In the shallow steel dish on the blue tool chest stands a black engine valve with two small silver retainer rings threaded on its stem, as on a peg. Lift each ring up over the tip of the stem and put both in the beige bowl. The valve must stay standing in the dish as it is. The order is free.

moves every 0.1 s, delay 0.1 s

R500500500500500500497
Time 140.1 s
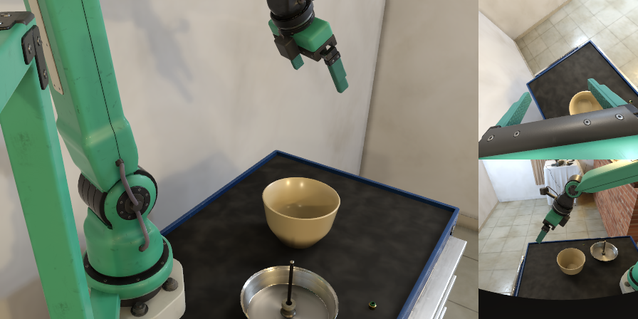C529 R541572455542583536555508417110

R503502495499502501500
R507505487497504503492
R512509476495508507500
R517512465493511510494
R519515456492513512500
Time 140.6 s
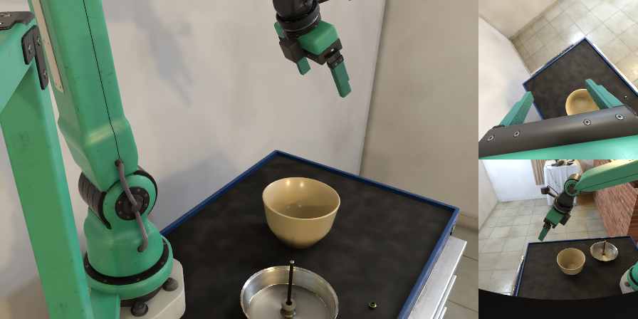C529 R544574449539587530549507413096

R520516450491514513494
R518518447491515514500
R515518446492516515493
R512519446492516516500
R509519446493516516495
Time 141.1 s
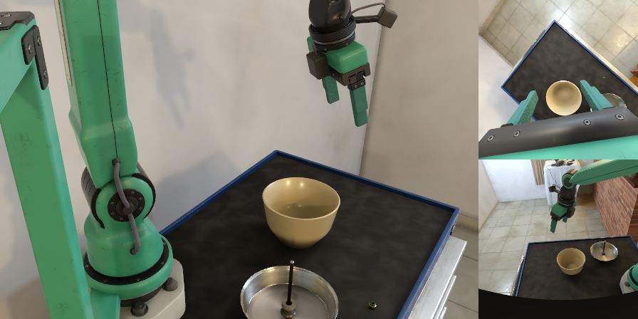C529 R551581429525596512528504404083

R506520446494515517500
R503520446494515517493
R500521447495515517500
R497522449496515517494
R494523451497515518500
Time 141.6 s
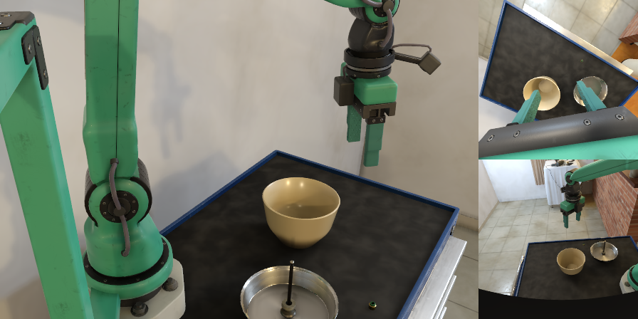C529 R552590407503600501507500400065

R491523454497514518494
R487525456498514519500
R484526459499513519494
R480529462499513519500
R478532466500512519495
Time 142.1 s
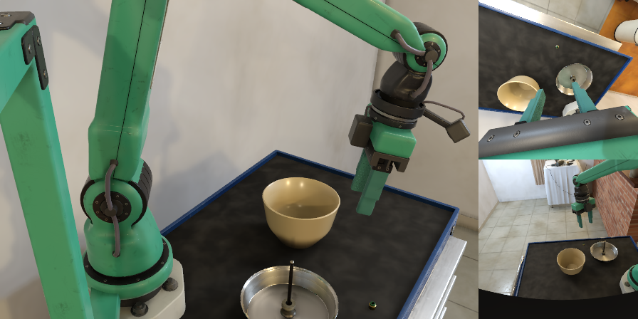C529 R547600389476597500487496401053

R475535472500511519500
R473537479501510519500
R474535487501507516500
R479529493501504512500
R486520498501502508500
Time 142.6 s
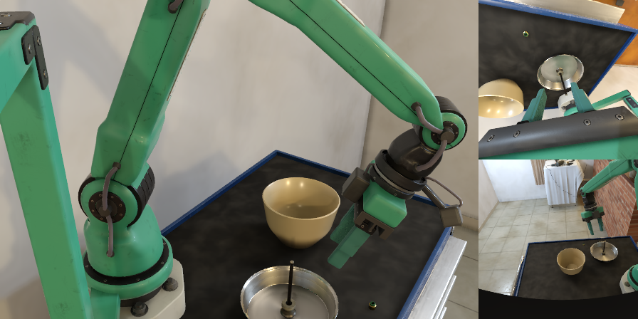C529 R537614379453588505476493403048

R493510500500501504497
R498504501500500501497
hold
hold
hold
hold
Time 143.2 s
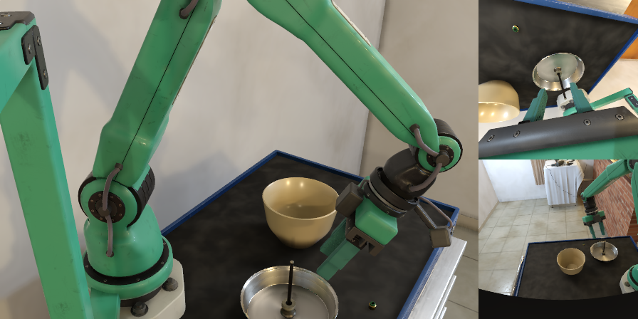C529 R535617379450587505476492403045

R495508500
R489517501500500500497
R482529501
R479536501500501500500
R477538502500501500496
R478537502500501500494
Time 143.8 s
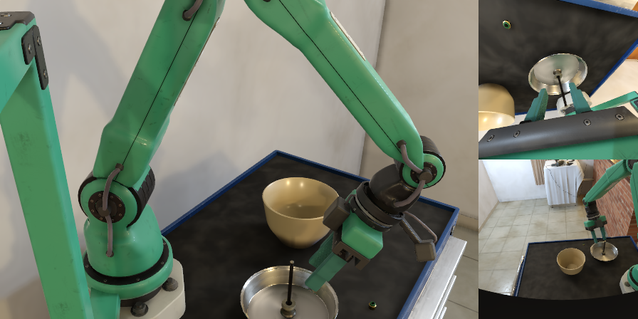C529 R530626380450587506476492403038

R482531502500500500500
R486525502500500500497
R490519501
R492514501
R494509501
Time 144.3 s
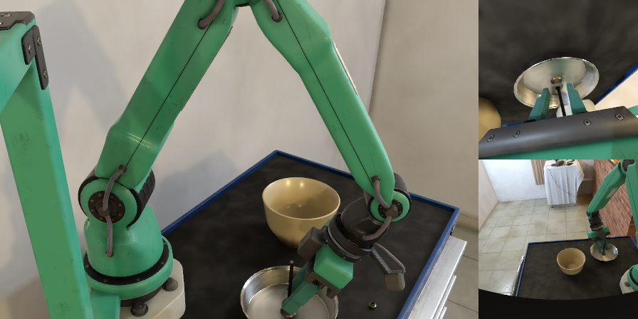C529 R523638380450586506475492403033

hold
hold
R500500500500500500481
hold
hold
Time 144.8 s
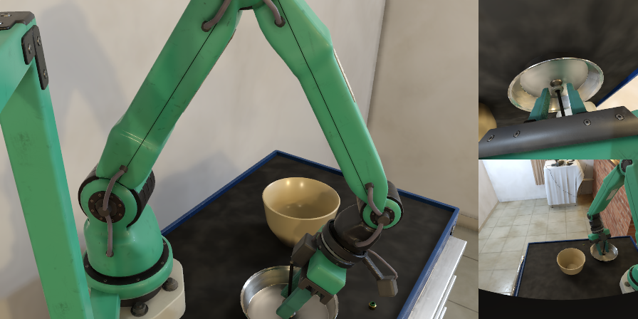C529 R522639381450587506475492403026

hold
hold
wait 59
R500490500
R500479500
R500467500
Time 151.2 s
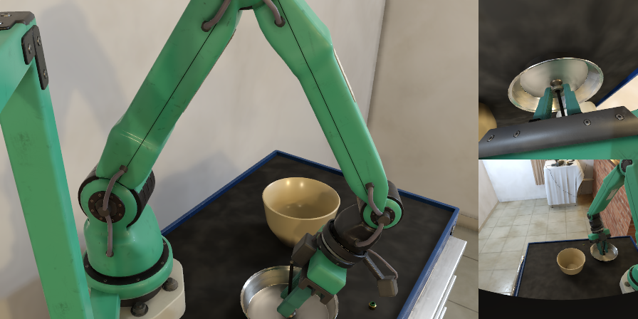C529 R522638380450587506475492403023

R500462500
R500459500
R500459500
R500458500
R500458500
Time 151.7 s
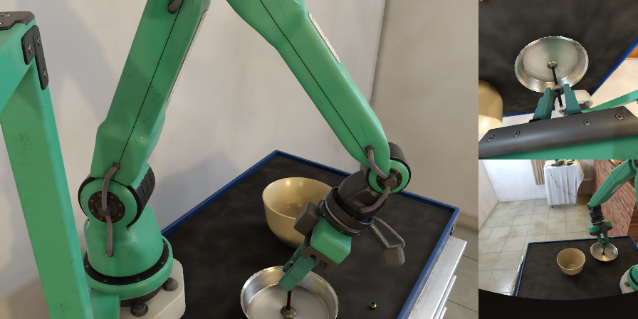C529 R522622380451587506475492403023

R500457500
R502458503500498499500
R508469513500494495500
R515483524499488491500
R519495534500484487500
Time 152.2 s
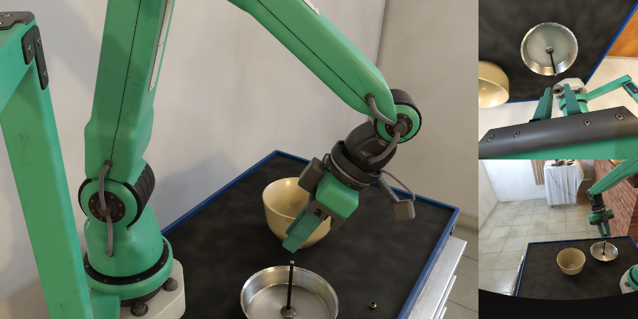C529 R524606383453588504478492403023

R520501539500483485500
R519504542501482485500
R517506544502482485500
R514507546503481485500
R512509548504481485500
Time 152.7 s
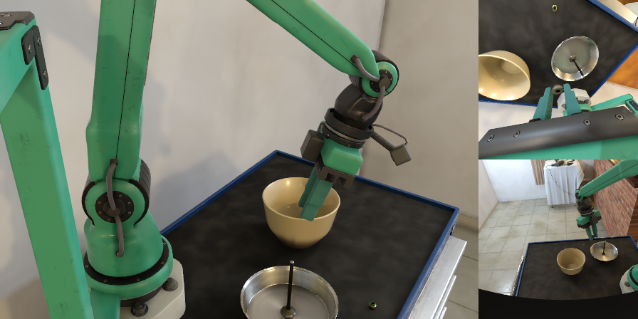C529 R531607400472596495502495400023

R509511550504481485500
R506512552505481486500
R502513551505482487500
R500513548505483488500
R498512539505487491500
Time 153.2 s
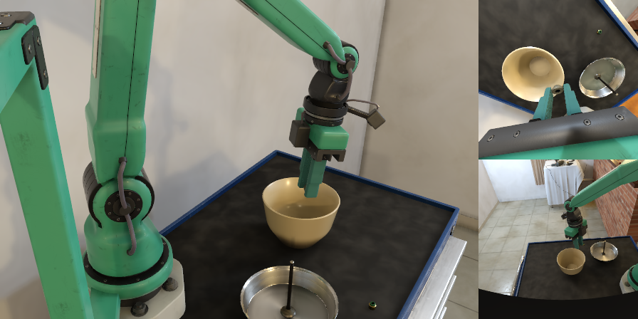C529 R533611422492600496528499404023

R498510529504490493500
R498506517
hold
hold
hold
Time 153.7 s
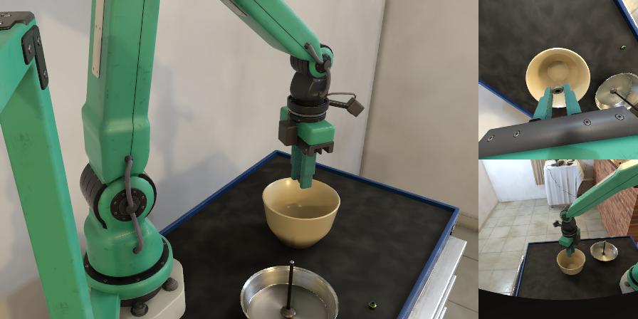C529 R533614431500600500538500408023

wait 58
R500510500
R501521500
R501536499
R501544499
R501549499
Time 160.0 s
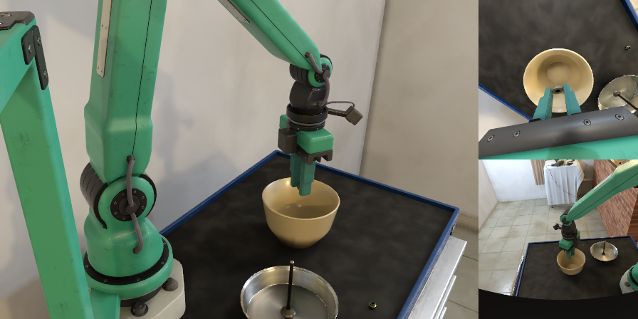C529 R533622431500600500538500408023

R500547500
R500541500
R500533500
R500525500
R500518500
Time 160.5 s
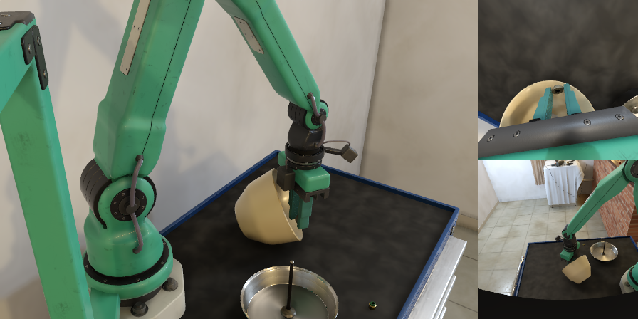C529 R533639431500600500538500407023

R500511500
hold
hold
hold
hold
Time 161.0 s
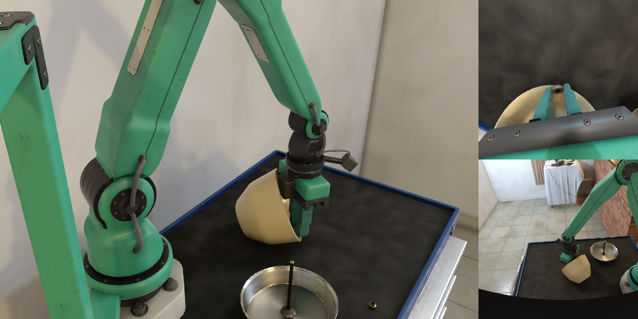C529 R534641431500600500537500407023

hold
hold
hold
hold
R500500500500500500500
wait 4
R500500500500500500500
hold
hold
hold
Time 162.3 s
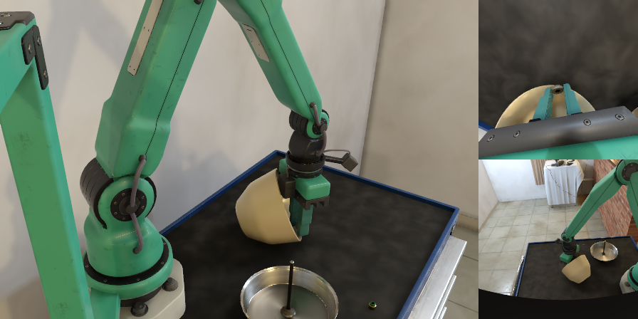C529 R534641432499600499537500407023

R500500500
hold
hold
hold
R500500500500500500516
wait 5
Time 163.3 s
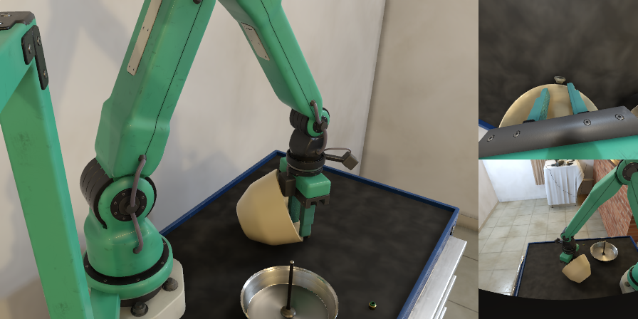C529 R534640432499600499537500407036

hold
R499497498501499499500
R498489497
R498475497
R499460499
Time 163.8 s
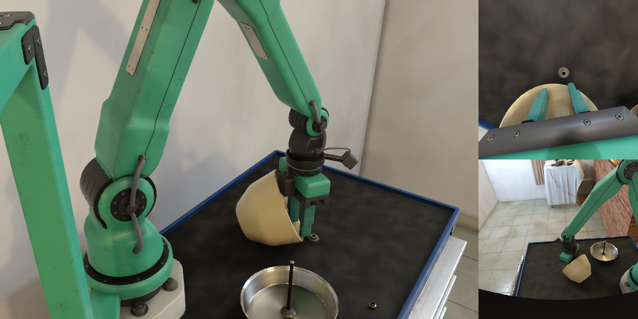C529 R533639431500600500537500407038

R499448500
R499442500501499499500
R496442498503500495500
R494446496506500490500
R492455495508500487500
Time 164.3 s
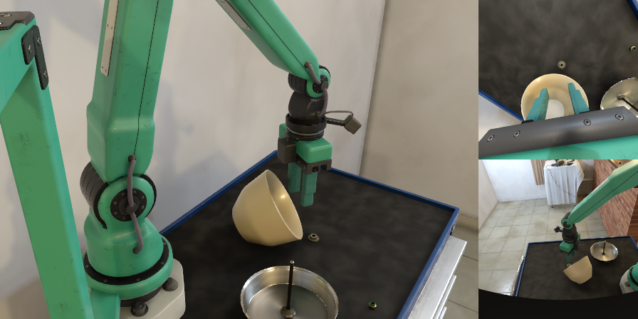C529 R533618431503600502538501407039

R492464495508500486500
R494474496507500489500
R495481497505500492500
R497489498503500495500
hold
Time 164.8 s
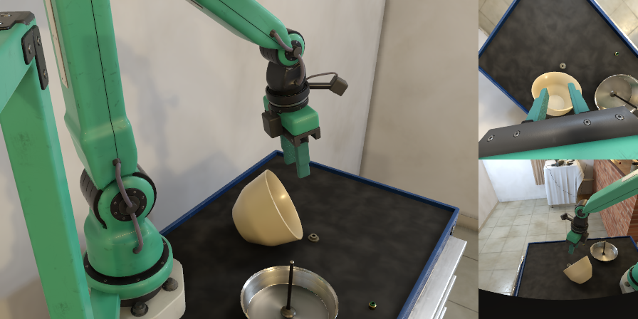C529 R530605429519597512538504408039

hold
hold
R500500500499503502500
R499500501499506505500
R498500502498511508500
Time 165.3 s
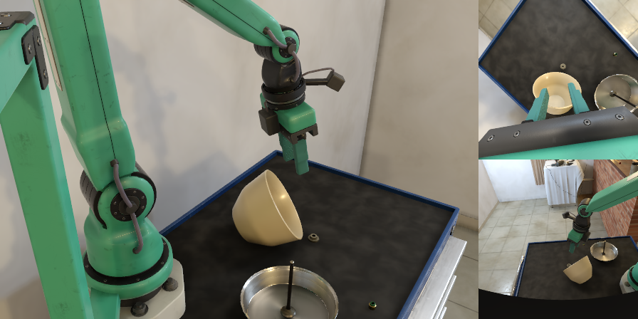C529 R529604429519597512536504407039

R498500502497514511500
R497501502496517512500
R497500502495518513500
R497501502494519513500
R497501503493519513500
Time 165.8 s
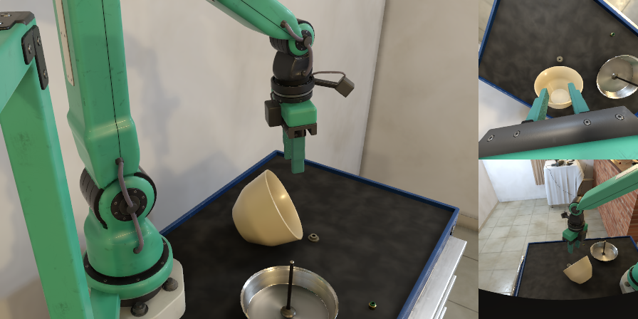C529 R528604430505600503513502401039

R497501503492519512500
R496500503492519511500
R496500502491519511500
R497500502490519510500
R497501502489519510500
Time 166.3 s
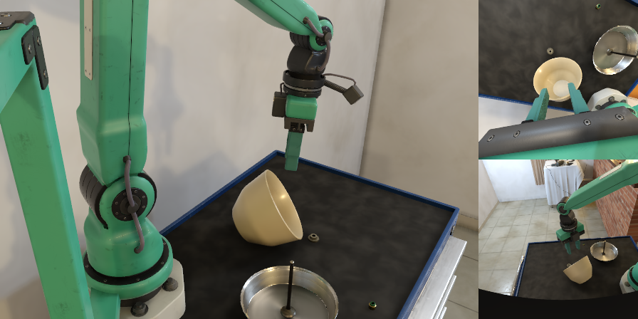C529 R527604431488599492486490401039

R497501502489519509500
R497501502488518509500
R497501502487518508500
R497500502487518508500
R497500502486518508500
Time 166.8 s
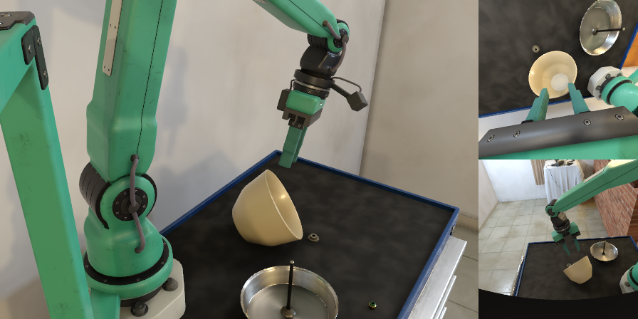C529 R526604432472594481463471412039

R497501502485517507500
R497501502485517507497
R497501502484516506500
R497501502484516505500
R497501502483516505500
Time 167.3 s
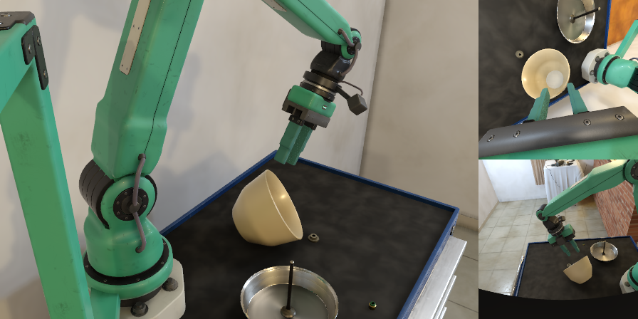C529 R524604432458585469448449431036

R497501502482515504500
R498501502482515504500
R498501502481514504500
R498501503481514503500
R497501503481513503500
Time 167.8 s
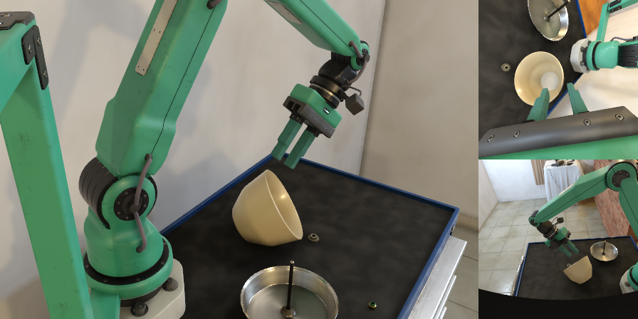C529 R523605433445573459439432459036

R497501503480512502500
R498501502480512502500
R498502502479512502500
R498502502479511501500
R498502503479510501500
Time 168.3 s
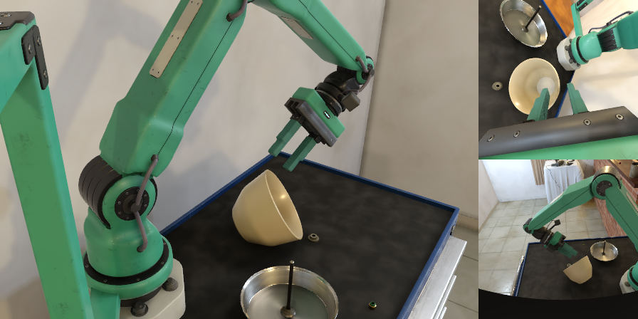C529 R522605434436558450437423491036

R498502503478509501500
R498502503478509500500
R498502503478508500500
R498502503478507499500
R498502503478506500500
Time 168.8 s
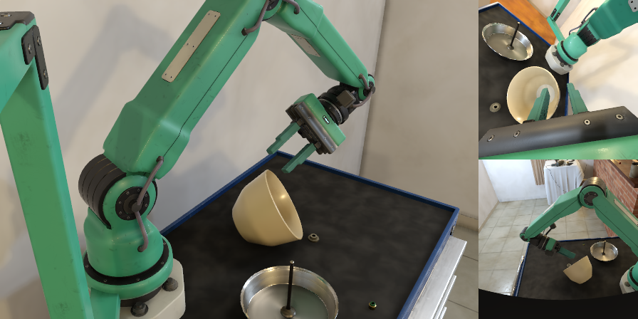C529 R521606436429541443438425523036

R499502503478506499500
R499502502480505499500
R499502502484504499500
R499501501488502500500
R500501501493501500500
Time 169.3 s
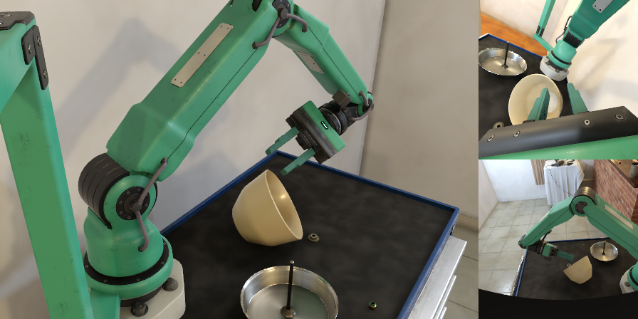C529 R521607437426527438439435546036

hold
hold
hold
R495504499497499501497
R490509499495498503495
R484514498492497505500
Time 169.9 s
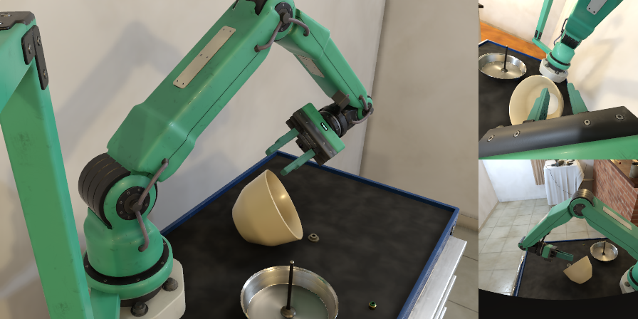C529 R520607437426523437439437549032

R482517498490497505500
R483515497491497504500
R486513498494497503500
R488511498
R490510498499498501497
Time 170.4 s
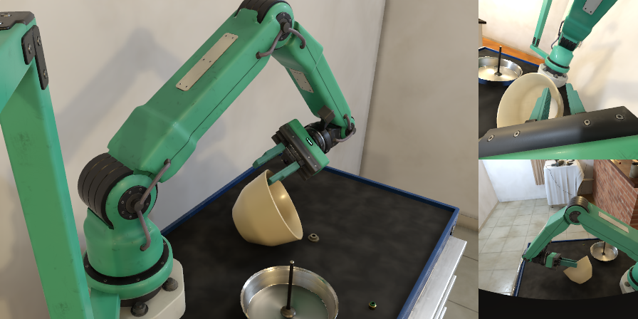C529 R514613436427512432441439553031

hold
hold
R499501500
R500500500500500500473
R500500500
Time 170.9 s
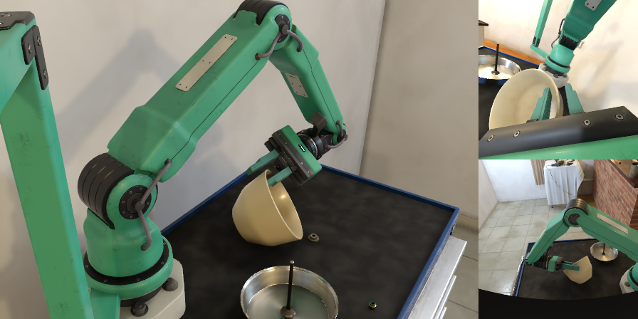C529 R512615435428511431440439552018

hold
hold
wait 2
R499496500499500497500
R499493500498500493500
R498491501497501488500
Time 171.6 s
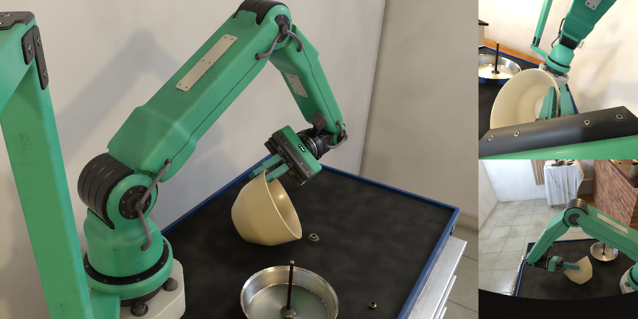C529 R512615435429512431439440553009

R498492502497501485500
R498495502496502482500
R498499502496503480500
R498502502496504479500
R498505502496504479500
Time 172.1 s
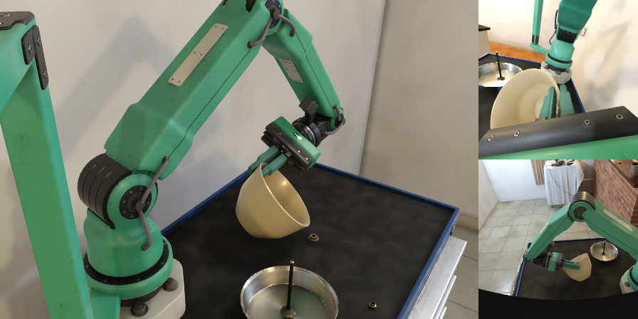C529 R511613436431525432429458556009

R498506502496505479500
R498508502496506479500
R498508502497506479500
R498509502497507479500
R498510503497507479500
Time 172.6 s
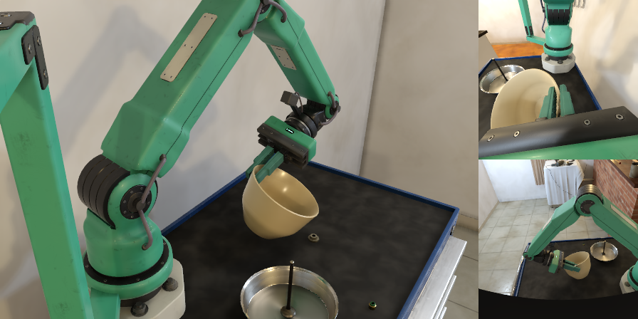C529 R510616437437542435424483563009

R498511503497508479500
R498512503498508479500
R498512503498509480500
R499512503499509481500
R499512503499509483500
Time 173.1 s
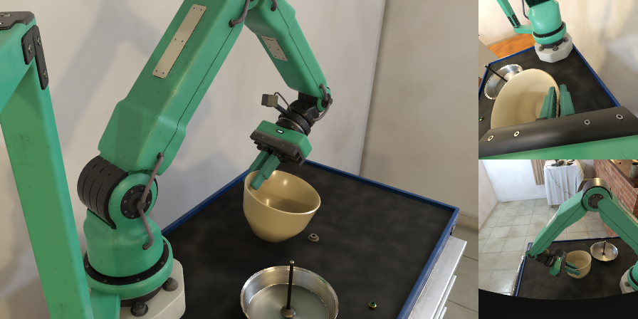C529 R509621438444558441431507572009

R499509503499507486500
R498507502499505490500
R499504502499503494500
R499501501
hold
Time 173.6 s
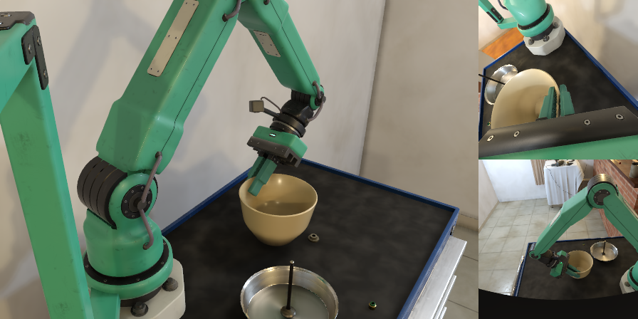C529 R509625438449566445439518577009

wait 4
R499500501
hold
hold
R499502502
R500505502
R501508502
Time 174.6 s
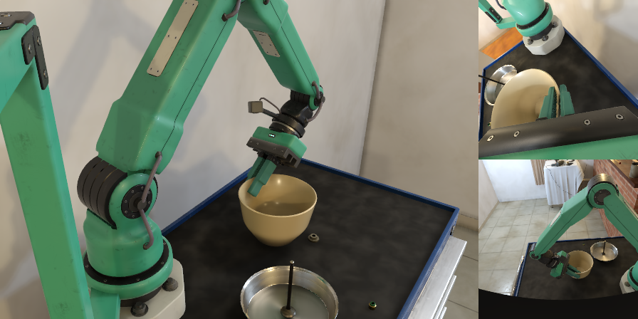C529 R509625439449567445439518577009

R501508502
R501506502
hold
hold
hold
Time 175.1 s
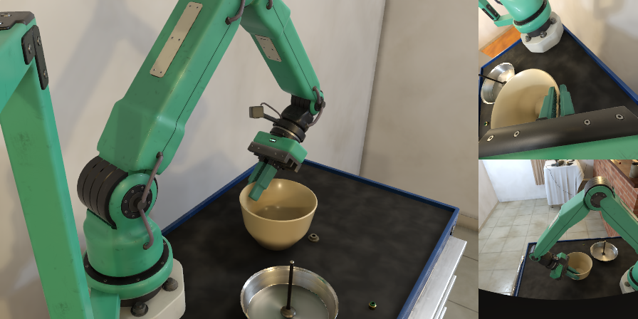C529 R509628439449566445439518577009

hold
R499500500500500500527
hold
hold
hold
hold
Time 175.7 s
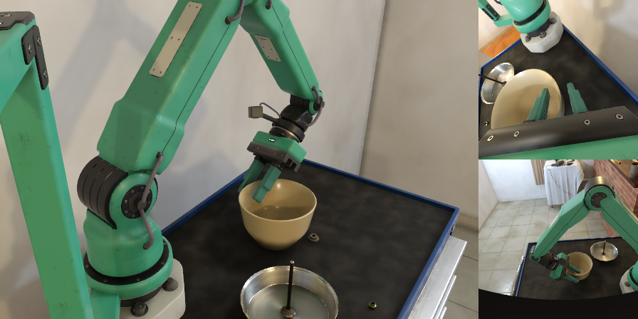C529 R509628439450567445439518577036

hold
R501499500
R501491503
R502481506500499500500
R503472509
R506469510501499500500
R517472509503501500500
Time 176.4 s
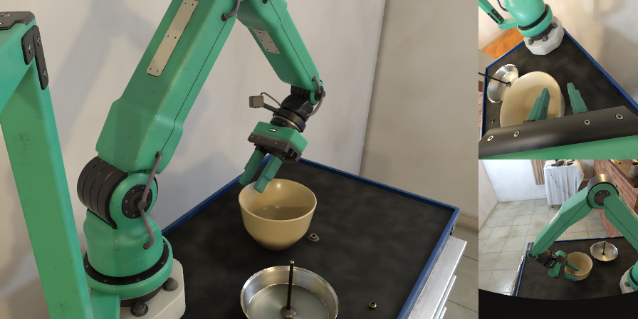C529 R510620441450567444439518577036

R530479508505503500503
R543487505507505500500
R551494501508506500500
R554499497509506500500
R554503493509506499500
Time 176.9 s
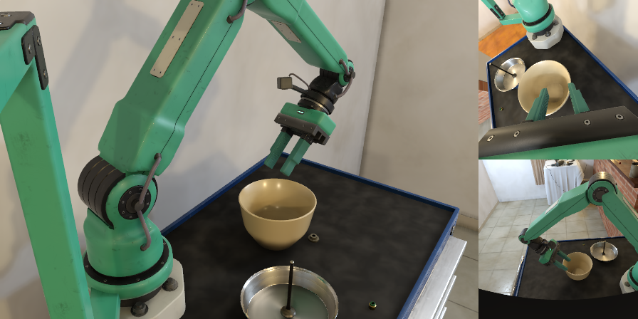C529 R527615443447571454444511582039

R551511489509506498500
R546520485508506498500
R538529483507505498500
R530535482506504498500
R521533485505503498500
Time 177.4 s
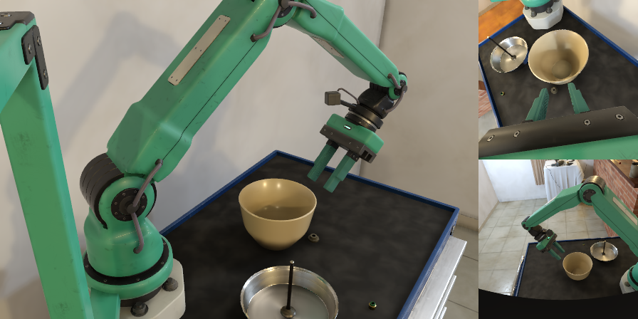C529 R545623437445577467451502587039

R514526489503503498500
R507516494
R503507498501501499500
hold
hold
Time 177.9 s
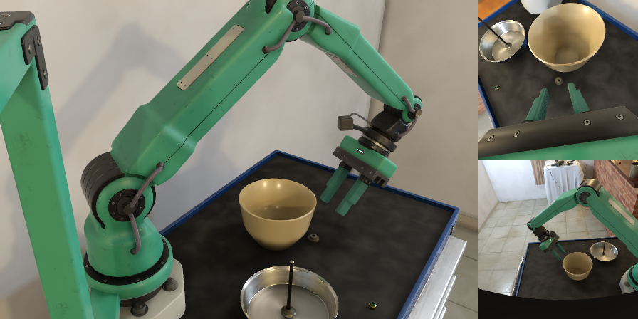C529 R549630434446579471453500588039

hold
R494509497
R488518494500500500497
R482527490
R481530489500500500495
R482528490
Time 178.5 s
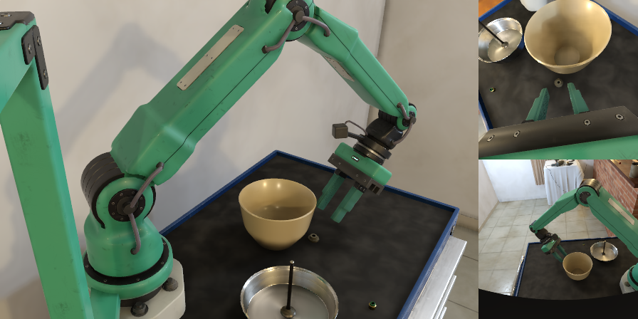C529 R545635432446579471453500588034

R486523492
R489518494
R492513496
R495508498
hold
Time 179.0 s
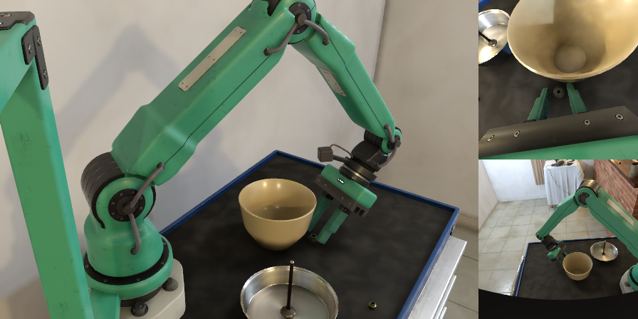C529 R540644429446579471453500588034

hold
hold
R500501499500500500477
hold
hold
hold
